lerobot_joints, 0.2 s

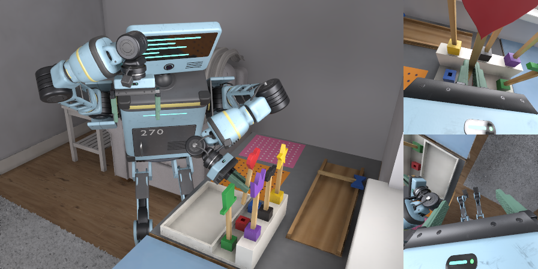R joints 155 22 -80 81 -62 114 -112, 476 -108 372, 0 0 -100, 0 -100 0, 110. L joints 146 21 -122 116 59 -109 139, 550 221 137, 58 68 -45, 76 -65 -1, 11. Torso joints 316. Base. Camera 1472 -105 774, -89 17 -42, 18 98 1
{"right_j1.pos": 154.6, "right_j2.pos": 22.2, "right_j3.pos": -80.1, "right_j4.pos": 81.2, "right_j5.pos": -62.1, "right_j6.pos": 114.5, "right_j7.pos": -112.2, "right_grip.pos": 100, "left_j1.pos": 145.8, "left_j2.pos": 21.0, "left_j3.pos": -122.3, "left_j4.pos": 115.9, "left_j5.pos": 59.0, "left_j6.pos": -109.1, "left_j7.pos": 139.4, "left_grip.pos": 10, "t1.pos": 316.1, "forward.pos": 0.0, "left.pos": 0.0, "turn_left.pos": 0.0}

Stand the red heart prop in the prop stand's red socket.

{"right_j1.pos": 154.6, "right_j2.pos": 22.2, "right_j3.pos": -80.0, "right_j4.pos": 81.3, "right_j5.pos": -62.0, "right_j6.pos": 114.5, "right_j7.pos": -112.1, "right_grip.pos": 100, "left_j1.pos": 143.5, "left_j2.pos": 13.8, "left_j3.pos": -124.3, "left_j4.pos": 108.3, "left_j5.pos": 56.1, "left_j6.pos": -110.4, "left_j7.pos": 139.0, "left_grip.pos": 0, "t1.pos": 316.5, "forward.pos": 0.0, "left.pos": 0.1, "turn_left.pos": 0.0}
